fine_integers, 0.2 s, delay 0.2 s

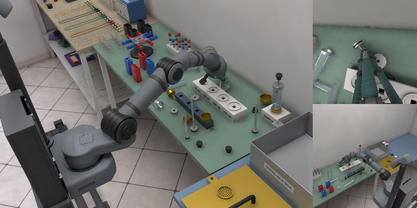R 845 209 36, 50 40 -77, 73 -67 12, 14. Base. Camera -36 -1043 1069, 30 74 -60, 88 -46 -13
84497,20867,3597,-25463,-11882,-9852,1386,0,0,0

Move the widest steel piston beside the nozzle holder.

87218,18597,3607,-25432,-11885,-9996,0,1,-1,0
